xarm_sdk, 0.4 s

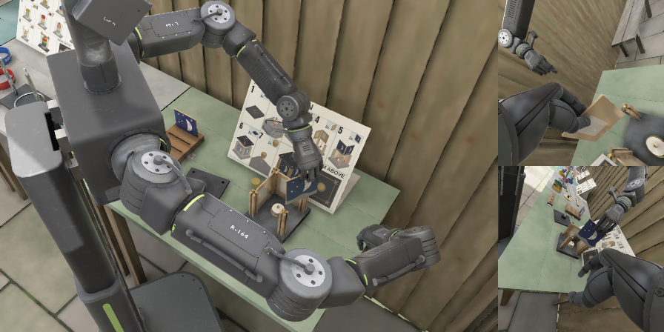R 504 -362 1054, 0 0 -100, -3 100 0, 18, tips 12 17 105, 13 61 105, 5 36 62, -8 33 55, -18 33 50. L 484 -90 1045, 8 -2 -100, 9 100 -2, 0, tips 13 -32 105, 19 -44 106, 3 -44 104, -11 -43 102, -23 -41 92. Base. Camera 18 -743 2020, 27 59 -76, 91 -41 1
right.set_servo_cartesian([503.7, -362.3, 1054.0, 179.7, 0.1, -178.2])
right.set_gripper_position(195)
right.move_thumb(12.5, 17.4, 104.6)
right.move_index(12.8, 60.9, 105.2)
right.move_middle(5.5, 36.2, 62.4)
right.move_ring(-8.4, 33.3, 54.9)
right.move_little(-18.1, 33.0, 50.2)
left.set_servo_cartesian([484.3, -89.9, 1045.3, -179.0, 4.9, 174.8])
left.set_gripper_position(0)
left.move_thumb(13.1, -32.0, 104.6)
left.move_index(18.5, -43.9, 105.8)
left.move_middle(3.4, -44.4, 104.4)
left.move_ring(-10.8, -43.0, 101.7)
left.move_little(-23.4, -41.4, 91.6)
base.move(0.0, 0.0, 0.0)

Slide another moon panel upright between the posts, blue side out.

right.set_servo_cartesian([503.7, -362.2, 1054.0, 179.8, 0.1, -178.2])
right.set_gripper_position(193)
right.move_thumb(12.6, 17.3, 104.6)
right.move_index(12.7, 61.0, 105.3)
right.move_middle(5.4, 36.2, 62.0)
right.move_little(-17.9, 33.0, 50.3)
left.set_servo_cartesian([483.4, -90.3, 1039.6, -179.5, 6.4, 178.8])
left.move_thumb(13.3, -46.8, 99.3)
left.move_index(16.9, -32.9, 101.2)
left.move_middle(4.0, -43.3, 103.2)
left.move_ring(-9.9, -42.7, 101.2)
left.move_little(-22.9, -40.6, 91.3)
